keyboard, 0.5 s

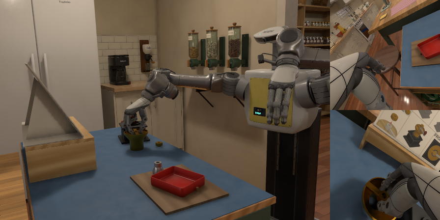R -136 312 1184, 0 100 0, -95 0 -30, 18, tips 16 33 134, 26 68 136, 7 66 135, -11 47 60. L 320 179 811, 0 100 0, 49 0 87, 104, tips 9 10 133, 25 -112 135, 6 -113 135, -11 -113 131. Base. Camera 390, -1 18 98, 100 4 0

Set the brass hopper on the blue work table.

R> a1 r34 w5 z12 thumb -1 -7 0 index 0 7 0 middle 0 10 0 ring 0 -1 3
